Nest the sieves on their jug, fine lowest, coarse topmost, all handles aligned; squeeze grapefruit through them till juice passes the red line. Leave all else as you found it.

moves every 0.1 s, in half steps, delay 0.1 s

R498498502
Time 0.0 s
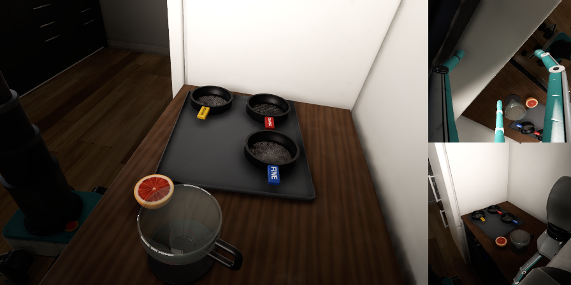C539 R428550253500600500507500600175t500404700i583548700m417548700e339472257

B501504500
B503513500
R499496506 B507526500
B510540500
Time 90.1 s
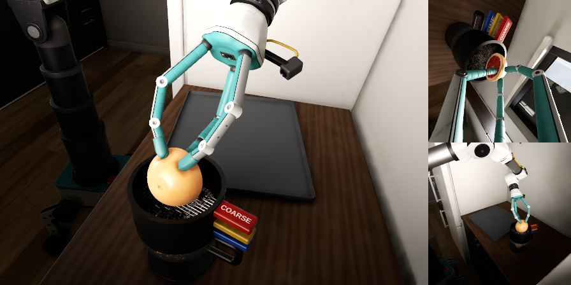C539 R492555311460567438463426444021t500487699i516510699m485511699e448454346

hold
hold
hold
hold
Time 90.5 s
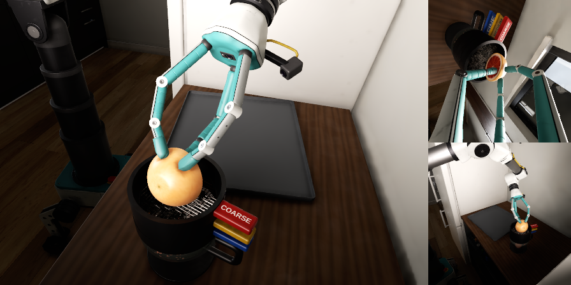C539 R492555311460567438463426444021t500487699i516510699m485511699e448454346

hold
hold
hold
hold
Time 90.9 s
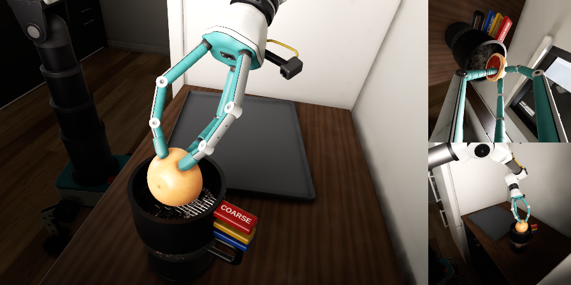C539 R492555311460567438463426444021t500487699i516510699m485511699e448454346

hold
hold
hold
hold
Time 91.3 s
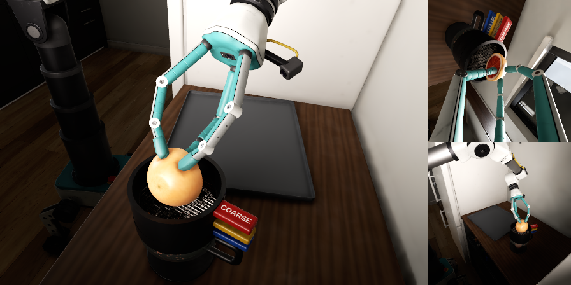C539 R492555311460567438463426444021t500487699i516510699m485511699e448454346

hold
hold
hold
R496496502496500503500
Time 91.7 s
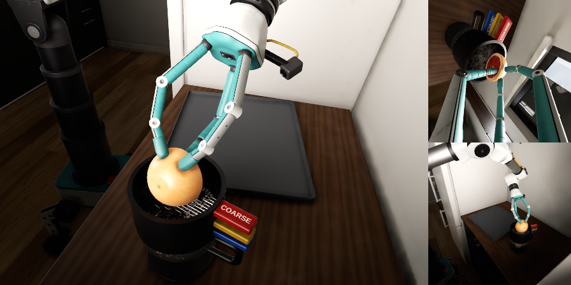C539 R492555311460567438463426444021t500487699i516510699m485511699e448454346

R494498499493502505500
R493500495487502508500
R491504493485502510500
R489506493487502510500
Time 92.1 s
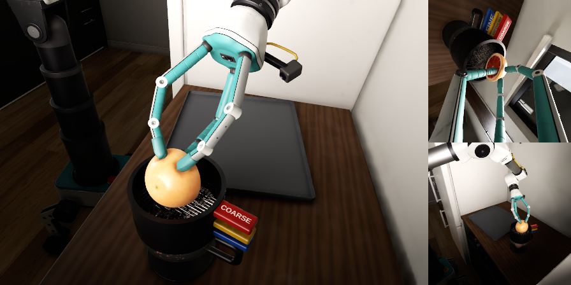C539 R491555311458565437464424446021t500487699i516510699m485511699e450455348

R489510493491500507500
Rt500506498i489493496m509493497
R494504497498500502500t500497500i497497499m501497499
Rt500491501i503501500m496500500
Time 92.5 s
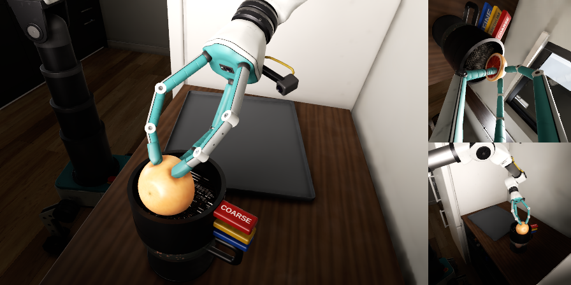C539 R490557309454559433467419451021t500487699i516510699m485511699e453457350

Rt500492500i505502500m495501500
Rt500493501m495502501
Rt500498500
Rm499500500
